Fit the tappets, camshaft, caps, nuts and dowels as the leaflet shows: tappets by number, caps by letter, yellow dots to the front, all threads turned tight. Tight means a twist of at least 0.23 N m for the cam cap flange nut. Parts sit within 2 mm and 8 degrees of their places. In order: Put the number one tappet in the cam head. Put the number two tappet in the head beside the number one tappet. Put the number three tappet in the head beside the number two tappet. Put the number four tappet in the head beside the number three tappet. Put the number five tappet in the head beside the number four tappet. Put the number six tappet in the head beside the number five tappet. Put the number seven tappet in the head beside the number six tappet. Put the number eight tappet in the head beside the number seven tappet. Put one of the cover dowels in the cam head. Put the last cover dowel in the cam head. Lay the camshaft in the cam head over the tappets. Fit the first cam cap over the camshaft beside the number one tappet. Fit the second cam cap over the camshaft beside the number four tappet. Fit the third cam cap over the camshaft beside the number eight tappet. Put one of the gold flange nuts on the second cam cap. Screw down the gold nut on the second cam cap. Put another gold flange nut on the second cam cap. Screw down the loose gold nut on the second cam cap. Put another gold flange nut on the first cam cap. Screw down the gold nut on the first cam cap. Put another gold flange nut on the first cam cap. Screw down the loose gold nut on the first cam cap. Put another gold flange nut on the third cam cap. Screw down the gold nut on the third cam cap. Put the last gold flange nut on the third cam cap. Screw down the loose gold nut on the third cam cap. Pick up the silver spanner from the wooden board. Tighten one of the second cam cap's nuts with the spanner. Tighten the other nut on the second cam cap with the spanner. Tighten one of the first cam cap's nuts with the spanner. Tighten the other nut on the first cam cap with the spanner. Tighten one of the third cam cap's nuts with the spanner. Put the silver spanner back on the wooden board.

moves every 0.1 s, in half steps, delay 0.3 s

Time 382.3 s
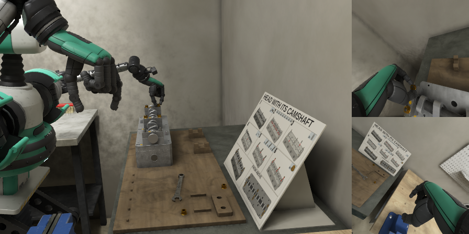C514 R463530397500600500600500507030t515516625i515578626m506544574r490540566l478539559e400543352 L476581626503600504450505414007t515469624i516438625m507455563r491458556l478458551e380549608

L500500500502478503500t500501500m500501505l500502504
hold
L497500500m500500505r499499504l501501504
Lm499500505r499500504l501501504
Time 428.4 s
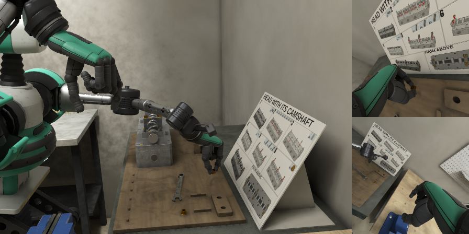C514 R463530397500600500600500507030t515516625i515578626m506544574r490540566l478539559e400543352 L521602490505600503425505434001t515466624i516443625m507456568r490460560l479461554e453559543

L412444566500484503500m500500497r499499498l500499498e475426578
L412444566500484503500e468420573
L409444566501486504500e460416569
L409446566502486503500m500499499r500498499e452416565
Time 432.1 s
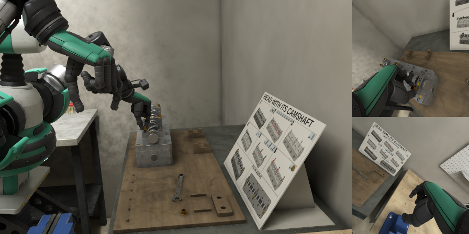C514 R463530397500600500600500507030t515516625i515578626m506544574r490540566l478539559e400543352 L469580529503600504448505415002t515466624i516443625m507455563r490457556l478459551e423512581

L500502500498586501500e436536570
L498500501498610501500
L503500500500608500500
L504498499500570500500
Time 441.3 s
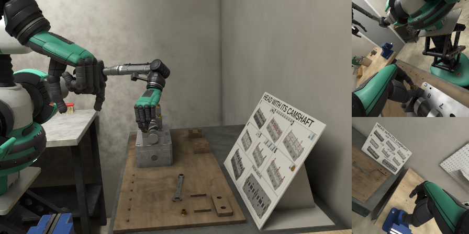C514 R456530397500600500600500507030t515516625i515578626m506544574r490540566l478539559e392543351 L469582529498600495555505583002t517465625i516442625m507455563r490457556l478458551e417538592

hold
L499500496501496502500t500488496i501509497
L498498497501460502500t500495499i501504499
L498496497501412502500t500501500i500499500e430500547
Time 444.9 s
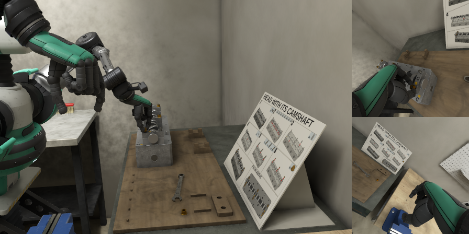C514 R456530396500600500600500507030t515516625i515578626m506544574r490540566l478539559e392543351 L469582528503600503427504432001t516465624i516441625m506456572r491460564l479461557e413514584

L500500500499614498500t500489496i502511496m500500497r500500497l500500498
L501500502497606500500m500500497l500500498e431566538
L501500502497600500500t500488497i502512496m500500497r499500497l500499498
L502498499497596500500m500500497r499499498l500499498
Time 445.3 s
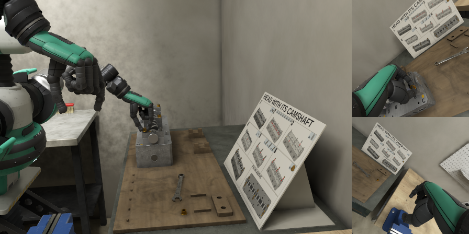C514 R456530397500600500600500507030t515516625i515578626m506544574r490540566l478539559e392543351 L469582528504600500400504509001t516464624i516441625m506456568r491460560l479460554e394530602

L502498499497596500500e504526505
L503500500497598500500t501487496i501511496m500499498r500499499l500499499e529522498
L503500500499600498500e548522493
L502500499500608500500
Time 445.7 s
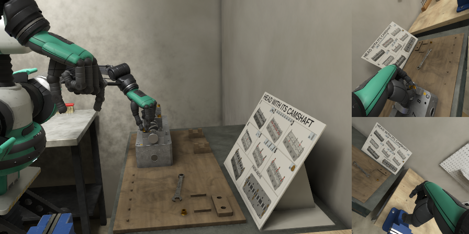C514 R456530397500600500600500507030t515516625i515578626m506544574r490540566l478539559e392543351 L469581529503600496434505575001t515465625i517442625m506456564r490459558l479459552e389537604

L502500499500618500500m500500499r500499499
L500500497498626501500
L500500497498628501500
L500500497500602500500r500498499l500500499e588492444
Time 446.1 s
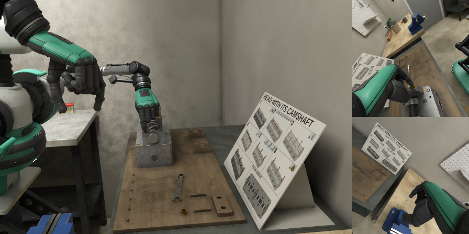C514 R456530397500600500600500507030t515516625i515578626m506544574r490540566l478539559e392543351 L469582529501600495494505600001t516465624i516442625m506455563r490459557l478459552e402539601

L499498496501554502500
L499498496
Lt498487495
hold
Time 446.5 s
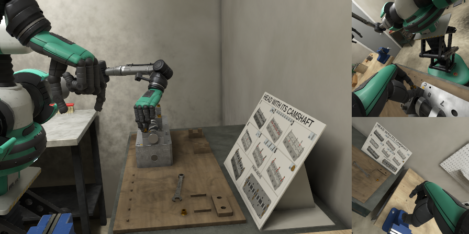C514 R456530397500600500600500507030t515516625i515578626m506544574r490540566l478539559e392543351 L469582529497600495557506582002t517465625i516442625m506455563r490457556l478458551e417538591

L499498498503474500500t499493498i501505498
L499496498503428500500t501500500i500500501
L497496500502390499500t501501500i500499500e406502558
L498496501502374499500t501501500i500498500
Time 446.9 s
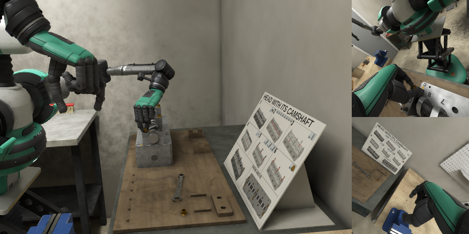C514 R456530397500600500600500507030t515516625i515578626m506544574r490540566l478539559e392543351 L469582528497600495554506584002t517466624i516443625m506455563r490457556l478458551e417538592

L498498501500376500500t501501500i500498499
L497500500499386498500i499498500
L499500498499394498500
L500498500500400497500t499501500m500501504r500502504l501502502
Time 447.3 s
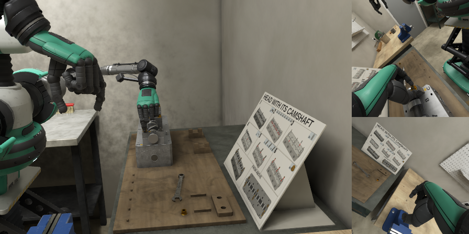C514 R456530397500600500600500507030t515516625i515578626m506544574r490540566l478539559e392543351 L469581529501600496476504597006t517469625i516440625m507455563r490457556l478458551e398540602

L500498500502402499500t498501500i500499500r500501503l501502505
L500498500502400499500r500503504e505482496
L500498500502396499500i500499500m500500507r500503504
L500498500502392499500r500502504l500500502
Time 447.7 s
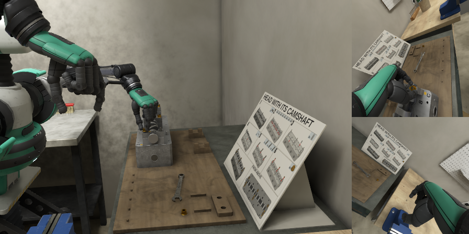C514 R456530397500600500600500507030t515516625i515578626m506544574r490540566l478539559e392543351 L469581528503600497419505559007t516469625i515438625m507456566r490458558l479460553e389541605

L502500499502384499500r500500502e588440457
L502498499503376498500m500500502r500500502l500500502
L503498500504372499500m500500502r500500502e619432415
L502498499504372499500l500500502e610430400
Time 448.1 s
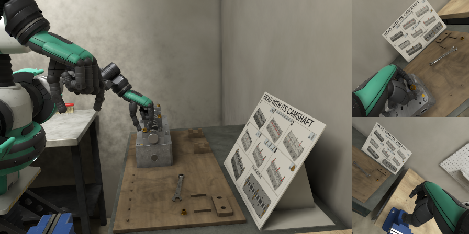C514 R456530397500600500600500507030t515516625i515578626m506544574r490540566l478539559e392543351 L469581528504600499403504478008t516470625i515437625m507456572r490460563l478461557e399534601

L502498499504372502500r500500502e583408382
L500496500506380501500r500499501e554398377
L501494502504420499500r500499501l501500501e525430415
L501494502504466499500
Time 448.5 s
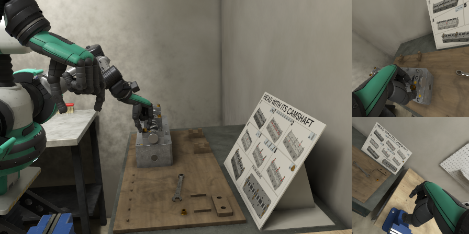C514 R456530397500600500600500507030t515516625i515578626m506544574r490540566l478539559e392543351 L469582528502600502446503416008t516470625i515437625m507456574r490461565l478461559e419519582

hold
hold
hold
L500498500
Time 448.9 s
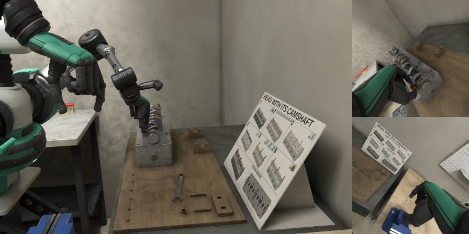C514 R456530396500600500600500507030t515516625i515578626m506544574r490540566l478539559e392543351 L469581528501600505479505402008t516470625i515437625m507456574r490460566l479461559e423510571

Lt499493499i500505500
L500500500
L498502501t500494500i501505500
Lt501499500i501503499
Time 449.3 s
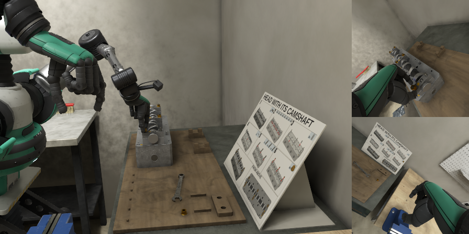C514 R456530396500600500600500507030t515516625i515578626m506544574r490540566l478539559e392543351 L469581528501600505479505402006t515468625i515438625m507456574r490460566l479461559e422510571

L500502500500526500500t501494498i501507498m500500499r500500499l500500499
L501502502500572500500t501489496i501512496m500500497r500500497l500500497e460502549
L500502503499610498500t502488495i502513495
L497500502499624498500t502487496i502513496m500500497r500500497l501500497e412536602
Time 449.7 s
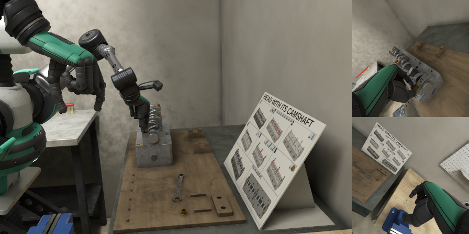C514 R456530396500600500600500507030t515516625i515578626m506544574r490540566l478539559e392543351 L469582528501600505473505404002t515465625i516440626m507456574r490460566l479461559e422510572

L498500501498628501500m500500497r500500497e403572610
L500500500500628500500t500488496m500500497l500500498
L501500502499622498500m500500497r499500497l500500498
L500500500499612498500
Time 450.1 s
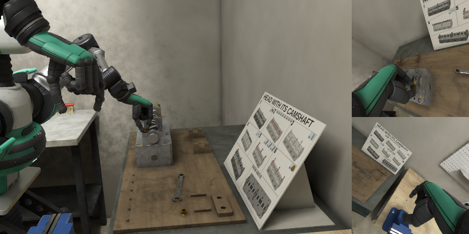C514 R456530397500600500600500507030t515516625i515578626m506544574r490540566l478539559e392543351 L469582528503600502407504464000t516464624i516441626m507456569r491460561l479461555e406517591

L500500500497604500500i502513495m500500497r500499497l500499498
L502500499497598500500
L503500500497596500500m500500497r500499498l500499498
L503500500499596498500
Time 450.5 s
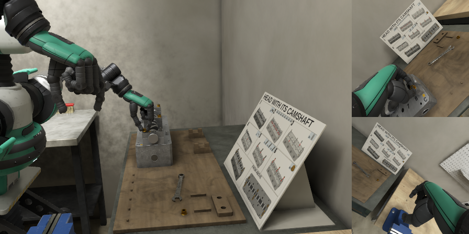C514 R456530397500600500600500507030t515516625i515578626m506544574r490540566l478539559e392543351 L469582528504600499405504532001t515464624i516441626m507456567r490460559l479460553e390535604

L501500502500598500500i502511496m500499498r499499499l500499499e534514494
Re500500500 L502500499500602500500
L502500499498610501500e577504478
L500498497500620500500r500498499
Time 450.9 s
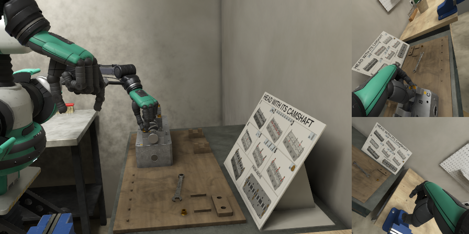C514 R456530397500600500600500507030t515516625i515578626m506544574r490540566l478539559e393543351 L469582529503600496453505588001t515465624i516442625m507455563r490458557l478459551e391538604

L499502498500628500500
L500500497500626500500e608488437
L500500497500590503500
hold
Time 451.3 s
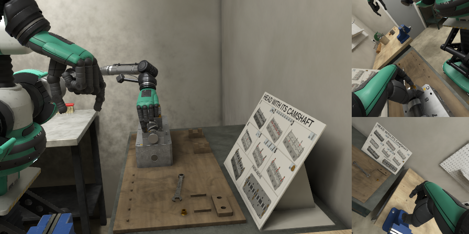C514 R456530397500600500600500507030t515516625i515578626m506544574r490540566l478539559e393543352 L469582529500600495522505597002t516465624i516442625m507455563r490457556l478458551e408539597

L497500500501510502500
L499498498503502500500
hold
L499500498503498500500t499489497i501509497
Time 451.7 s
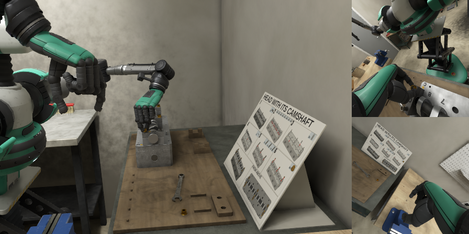C514 R456530397500600500600500507030t515516625i515578626m506544574r490540566l478539559e392543351 L469582529497600494558506581002t517465624i516442625m507455563r490457556l478458551e418538591

L497498500503460500500t499495499i500504499
L497496500503412500500t500501500i500499500e428502548
L497496500502382499500
L498498501500374500500t501501500i500498500
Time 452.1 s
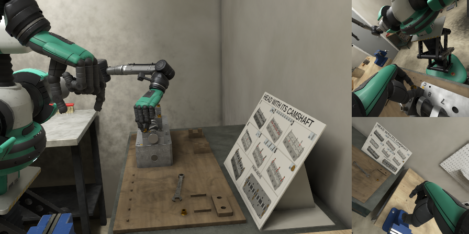C514 R456530396500600500600500507030t515516625i515578626m506544574r490540566l478539559e392543351 L469582528498600495543505590003t516466625i516442625m507455563r490457556l478458551e416538592

L497498500500380500500t501501500i500498500
L497498500499390498500
L499498498500398497500m500500501
L500500500502400499500i500499500m500499503r500500503l500500503e463498508
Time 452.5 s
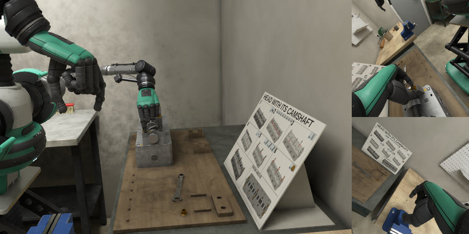C514 R456530397500600500600500507030t515516625i515578626m506544574r490540566l478539559e392543351 L469581528501600495462505592006t516469625i516440625m507455563r490457556l478458551e397540603

L500500500500400500500t499500500i499498500m500501506r500501504l500501503
L500498500502400499500m499501504r500501504
L500500500502396499500m499500503r500502505l501503503
L500498500503390498500m500500502l501502503e569450469
